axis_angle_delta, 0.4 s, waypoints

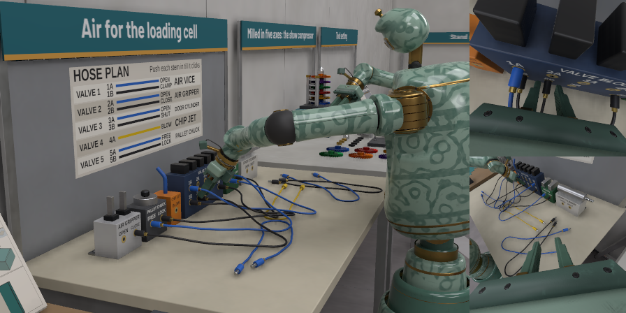R 434 -440 267, 44 63 -64, 82 -58 -1, 28. L 686 187 66, 56 1 -83, 1 -100 0, 28. Base. Camera -98 1745 532, 39 -90 -20, -92 -40 0

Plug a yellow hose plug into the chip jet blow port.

right position: 0.0 0.0 0.0
left position: -8.0 -5.5 7.0; rotation: -0.01 0.00 -1.00 16.8
